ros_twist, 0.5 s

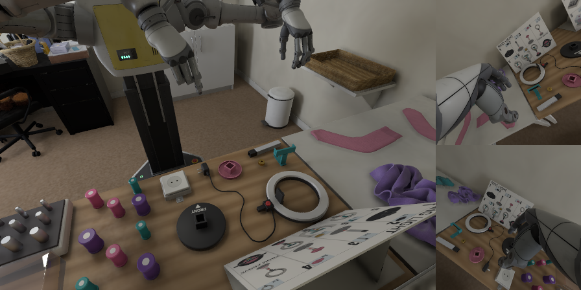R 518 100 1157, -8 24 -97, 99 16 -4, 42, tips 12 10 134, 16 90 136, 7 47 80, -11 44 71. L 444 460 1132, 0 0 -100, -100 -2 0, 60, tips 12 -13 134, 25 -89 136, 6 -89 135, -11 -89 131. Base. Camera 1039 -24 1405, -70 26 -66, 37 93 -3

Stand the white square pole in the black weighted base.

right_twist: {linear: {x: -0.050, y: 0.001, z: -0.224}, angular: {x: 0.44, y: 0.11, z: 0.27}}
right_gripper: {position: 0.039}
right_thumb: {thumb_x: 0.000, thumb_y: 0.002, thumb_z: -0.001}
right_index: {index_x: 0.000, index_y: 0.002, index_z: 0.000}
right_middle: {middle_x: 0.000, middle_y: 0.000, middle_z: 0.000}
right_ring: {ring_x: 0.000, ring_y: 0.000, ring_z: 0.002}
left_twist: {linear: {x: 0.033, y: -0.077, z: -0.202}, angular: {x: -0.01, y: -0.01, z: 0.04}}
left_gripper: {position: 0.039}
left_thumb: {thumb_x: 0.003, thumb_y: -0.041, thumb_z: -0.005}
left_index: {index_x: -0.001, index_y: 0.023, index_z: -0.003}
left_middle: {middle_x: 0.000, middle_y: 0.011, middle_z: -0.001}
left_ring: {ring_x: 0.000, ring_y: 0.008, ring_z: 0.000}
cmd_vel: {linear: {x: 0.000, y: 0.000}, angular: {z: 0.000}}
